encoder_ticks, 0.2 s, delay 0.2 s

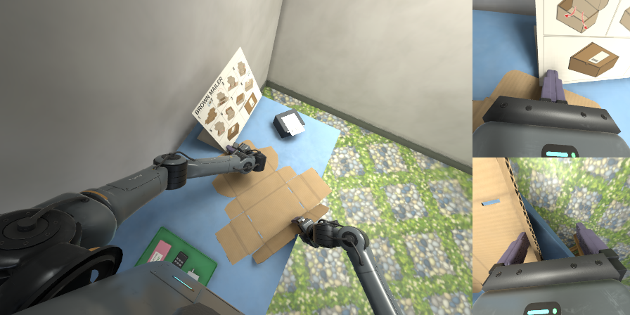R joints 16 42 -48 96 -67 -46 -40, 345 -233 812, 3 5 -100, -47 -88 -6, 94. L joints 37 11 -75 52 0 -97 -48, 522 245 834, 19 80 -56, 97 -23 1, 0. Torso joints 566. Base. Camera 210 28 1673, 32 18 -93, 49 -87 0
2229,2527,1499,3141,1289,1528,1593,94,2467,2176,1197,2643,2046,945,1504,0,566,0,0,2048

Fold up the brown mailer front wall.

2234,2518,1488,3114,1258,1500,1616,94,2461,2192,1201,2642,2045,959,1503,0,564,0,0,2048
